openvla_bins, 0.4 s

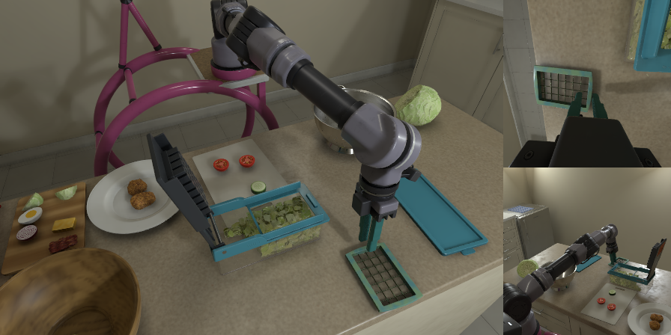R 250 158 668, 8 82 56, -28 -52 80, 19. Camera 1530, -5 -74 -67

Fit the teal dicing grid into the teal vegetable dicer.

129 137 140 128 128 128 61
